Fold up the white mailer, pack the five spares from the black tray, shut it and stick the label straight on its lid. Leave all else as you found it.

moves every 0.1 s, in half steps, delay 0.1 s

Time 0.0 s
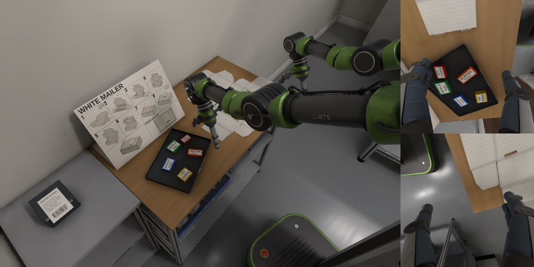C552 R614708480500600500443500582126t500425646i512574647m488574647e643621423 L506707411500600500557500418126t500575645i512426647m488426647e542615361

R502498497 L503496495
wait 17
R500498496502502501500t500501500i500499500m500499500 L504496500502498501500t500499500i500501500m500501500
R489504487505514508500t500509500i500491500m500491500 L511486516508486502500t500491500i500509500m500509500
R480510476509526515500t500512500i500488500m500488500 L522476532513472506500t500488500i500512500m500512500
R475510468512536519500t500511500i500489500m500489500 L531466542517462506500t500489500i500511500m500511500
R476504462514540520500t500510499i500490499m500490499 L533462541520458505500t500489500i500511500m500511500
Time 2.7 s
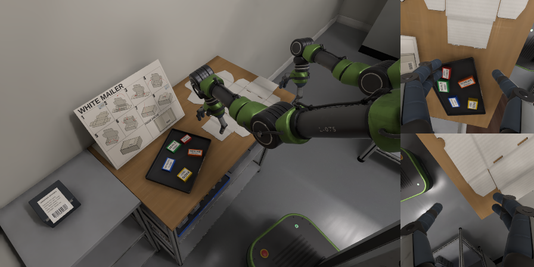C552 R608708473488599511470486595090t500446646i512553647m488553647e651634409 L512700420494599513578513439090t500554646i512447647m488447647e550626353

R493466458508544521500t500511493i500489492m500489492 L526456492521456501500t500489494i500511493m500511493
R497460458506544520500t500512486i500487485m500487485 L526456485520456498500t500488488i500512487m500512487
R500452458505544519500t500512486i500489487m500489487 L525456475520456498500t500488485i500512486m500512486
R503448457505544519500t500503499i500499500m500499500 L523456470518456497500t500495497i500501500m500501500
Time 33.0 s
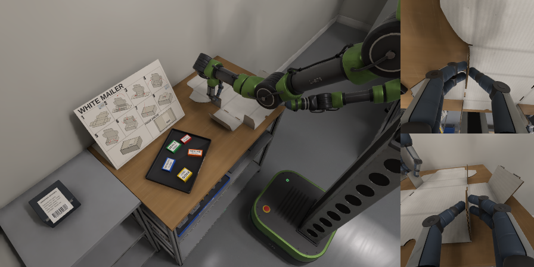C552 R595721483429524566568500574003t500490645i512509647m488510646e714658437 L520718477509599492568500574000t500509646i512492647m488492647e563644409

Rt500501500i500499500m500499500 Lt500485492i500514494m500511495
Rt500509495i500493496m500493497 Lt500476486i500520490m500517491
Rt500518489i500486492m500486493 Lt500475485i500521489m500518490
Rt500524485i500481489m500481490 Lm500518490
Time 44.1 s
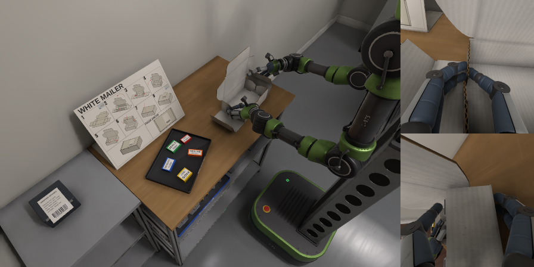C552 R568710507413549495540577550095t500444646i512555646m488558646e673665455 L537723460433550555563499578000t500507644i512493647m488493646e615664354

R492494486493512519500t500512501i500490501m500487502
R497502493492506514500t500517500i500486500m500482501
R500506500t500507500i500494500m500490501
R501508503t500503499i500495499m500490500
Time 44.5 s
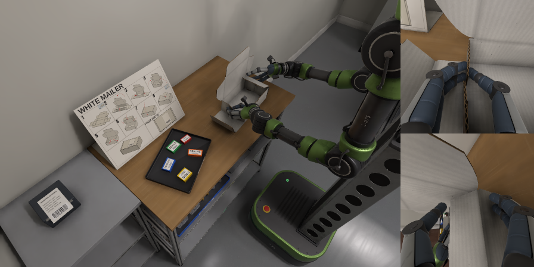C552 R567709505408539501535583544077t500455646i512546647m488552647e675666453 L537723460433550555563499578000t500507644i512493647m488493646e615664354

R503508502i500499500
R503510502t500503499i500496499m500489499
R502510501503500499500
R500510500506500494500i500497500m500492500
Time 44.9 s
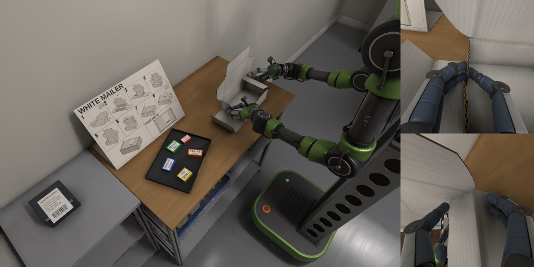C552 R567710506407537501534584543069t500458645i512541647m488547647e674666453 L537723460433550555563499578000t500507644i512493647m488493646e615664354

R497510498513500489500
R493512496520500482500
R490512494528500477500
R489514495534500471500
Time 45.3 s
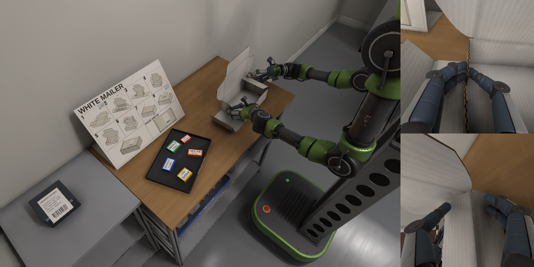C552 R567712506409542503538579548062t500461645i512539647m488542646e674666453 L537723460433550555563499578000t500507644i512493647m488493646e615664354

R489512495537500471500t500505500i500495500m500493500
R489514495538500469500
R490514494538500469500t500505500i500495500
R490514496538500469500t500505500i500495500m500494500
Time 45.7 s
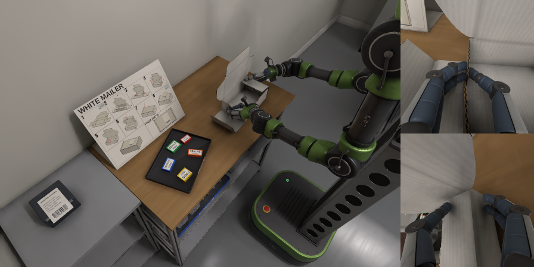C552 R565714505417554513549561562056t500463645i512536647m488537647e676666451 L537723460433550555563499578000t500507644i512493647m488493646e615664354

R490514496538500469500t500505499i500495499m500494499
R489516498539500470500t500505499i500495499m500494499
R491516499538500469500t500505499i500496499m500494499
R490516501537500471500t500504500i500497500m500495500
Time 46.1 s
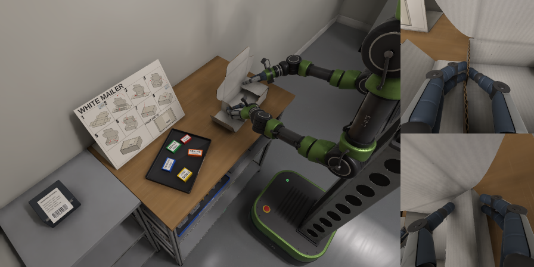C552 R564717505427563526558537573046t500469644i512530646m488532646e678666449 L537723460433550555563499578000t500507644i512493647m488493646e615664354

R493516503533500473500i500497500
R496514502531500477500t500504500i500496500m500495500
R498514503526500481500t500504500i500496500m500495500
R502514504523500486500t500505500i500496500m500495500
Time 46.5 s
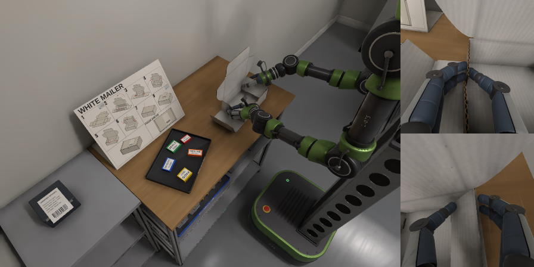C552 R563719505437568538561513578038t500472644i512526646m488528646e677666449 L537723460433550555563499578000t500507644i512493647m488493646e615664354

R502514504517500492500t500506499i500495499m500495499
R504514505t500506499i500493499m500494499
R506514506t500507499i500493499m500493499
R506514506t500506499i500493499m500493499
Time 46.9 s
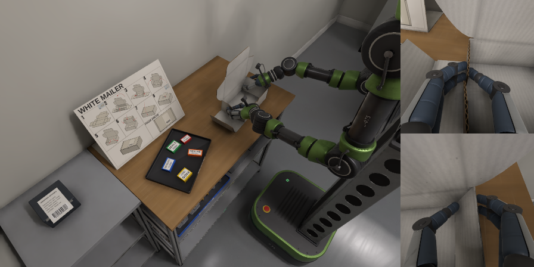C552 R563721506441567546562501579028t500478644i512522645m488523645e678666449 L537723460433550555563499578000t500507644i512493647m488493646e615664354

R506514506t500507499i500492499m500493499
R506514506t500508498i500492498m500494499
Rt500509498i500492498m500494499
Rt500511497i500492498m500493499
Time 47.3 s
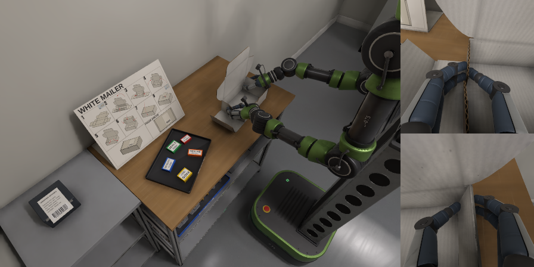C552 R564723507441566546562500579020t500481644i512518645m488518645e677666449 L537723460433550555563499578000t500507644i512493647m488493646e615664354

R503510502t500511497i500492498
Rt500512496i500491498m500492498
Rt500513495i500491497
Ri500490497m500491497
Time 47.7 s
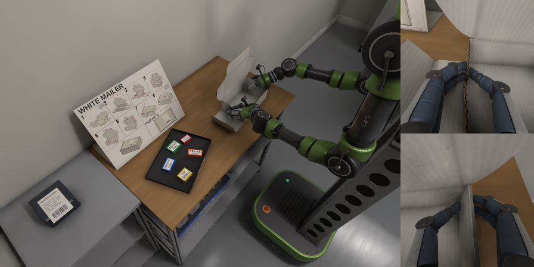C552 R564723507441566546562500579017t500482644i512516645m488516645e677666449 L537723460433550555563499578000t500507644i512493647m488493646e615664354

hold
hold
hold
R504520500
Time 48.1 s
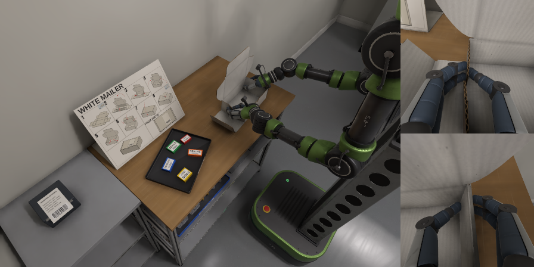C552 R564723507441566546562500579016t500482643i512515645m488516645e677666449 L537723460433550555563499578000t500507644i512493647m488493646e615664354

R504530500
R504538500
R504540500
R505540499499500497500
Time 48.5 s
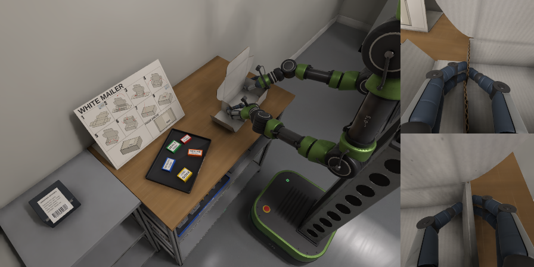C552 R564725508441566547562500578012t500486642i512514645m488515645e677666449 L537723460433550555563499578000t500507644i512493647m488493646e615664354

R505542499502498497500
R504540498507498497500t500508497i500491497m500491497
R503538499510496499500t500507498i500491497
R501534498511494502500t500506499i500490497m500491498
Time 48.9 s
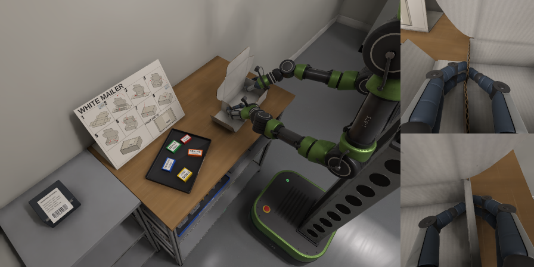C552 R565726508446569548564496577006t500491640i512514645m488514644e676666450 L537723460432550555563499578000t500507644i512493647m488493646e615664354

R501530498507494504500
R503524499499494509500
R503516499494494513500
R503516499494494513500
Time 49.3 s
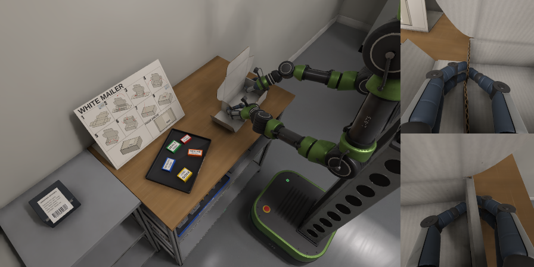C552 R565727508448569551564492576004t500492641i512514645m488513645e676666450 L537723460433550555563499578000t500507644i512493647m488493646e615664354

R503516499
Rm500491497
hold
Li500521489m500518491
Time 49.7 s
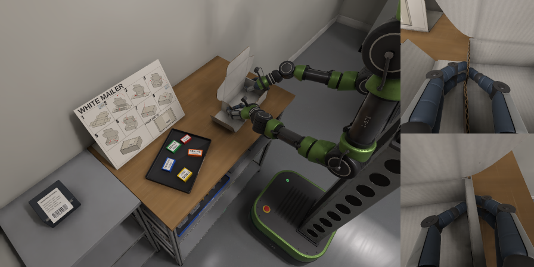C552 R564727508447569550565494576004t500492641i512514645m488514645e676666450 L537723460433550555563499578000t500507644i512493647m488493646e615664354

hold
R504510500496492510500
R505500503495492511500
R505496503494492513500
R505496503493492515500t500507497i500488496m500489496
R505502503
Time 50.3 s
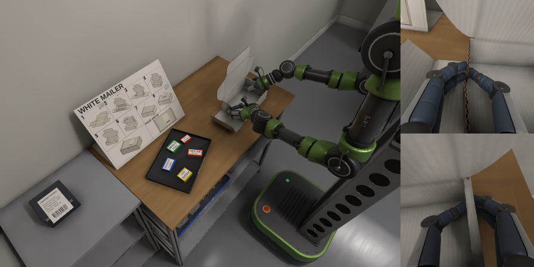C552 R565727508446569549565497576005t500492641i512514645m488514646e677666450 L537723460433550555563499578000t500507644i512493647m488493646e615664353

R503512502496492514500m500488496
R503520502502492513500
R504528500504490512500m500487495
R504532500508490510500m500488495
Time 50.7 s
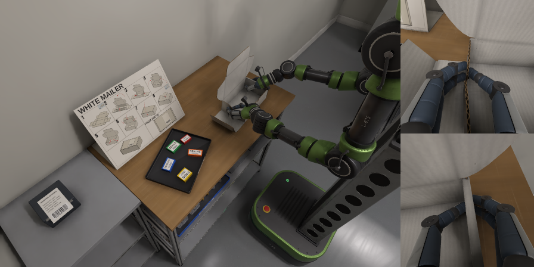C552 R565727508445568549566499575004t500493641i512514646m488515646e677666450 L537723460432550555563499578000t500507644i512493647m488493646e615664354

R504534500505490508500
R504534500501494505500i500487495
R506534501502494504500m500488496
R506534501502496504500
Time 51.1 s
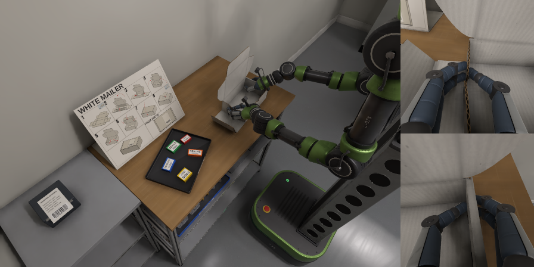C552 R564727508445565552563493577004t500493641i512514646m488514646e676666450 L538723460432549555563499578000t500507644i512493647m488493646e615664353

R506534501501496503500
R506534501499498506500
hold
hold
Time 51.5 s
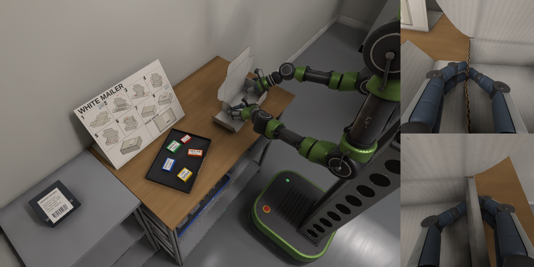C552 R564727508447565554563488576004t500492641i512514646m488513645e676666450 L538723459432549555562499578000t500507644i512493647m488493646e615664353

hold
R504518500494492506500t500505498i500491497m500492497
R504508500t500502499i500497499m500497499
R504504500492492505500t500499500i500501500m500501500
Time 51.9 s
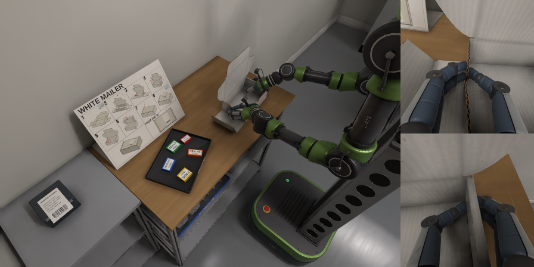C552 R564727508447565554564490576004t500492641i512514646m488513645e676666450 L538723460432549555562499578000t500507644i512493647m488493646e615664353

R504498500m500499500
R503492502489494507500i500499500m500499500
R503484502488494509500t500501500
R503480502485494512500i500497499m500497499
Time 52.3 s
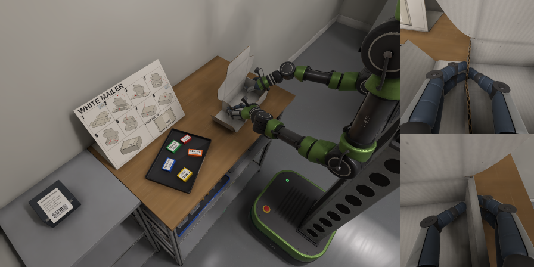C552 R565727508446567551564493577009t500490642i512517647m488516647e677666449 L538723460433550555563499578000t500507644i512493647m488493646e615664353

R503480502485494512500t500502499m500496498
R502486501489496510500t500503499i500496499m500495498
hold
Rt500503499i500497499m500495498
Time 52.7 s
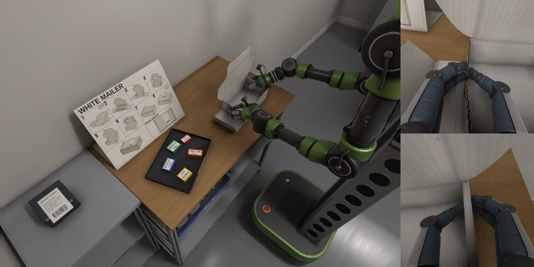C552 R565724508441567545562502578007t500491642i512515646m488515646e678666449 L538723460433550555563499578000t500507644i512493647m488493646e615664353

Ri500497499
Rm500494498
hold
R498502499t500497502m500497499
R498504499499500502500t500501500i500494498m500495498
R499508497501500503500t500506498i500491497m500491497
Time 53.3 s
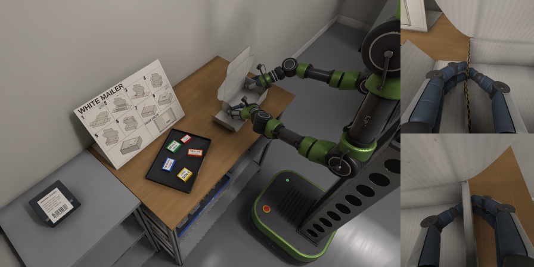C552 R565724508441567545562503578007t500491642i512514646m488515646e677666449 L538723460433550555563499578000t500507644i512493647m488493646e615664353

R501512498t500509496i500490496m500490496
R499514497502500504500t500509496i500489496m500489496
R499520497
R500526496503500502500t500509496i500489496m500488496
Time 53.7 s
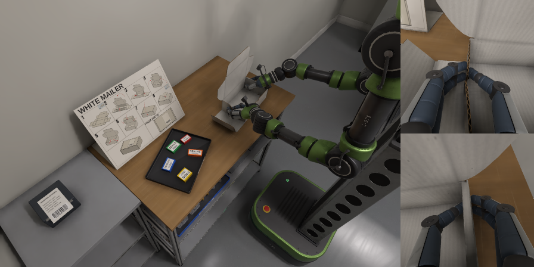C552 R565725508440566545562504578005t500492642i512513646m488514645e677666449 L538723460433549555563499578000t500507644i512493647m488493646e615664353

R500530496
R500534496504500500500
R500536496i500489496
R500538496506500501500
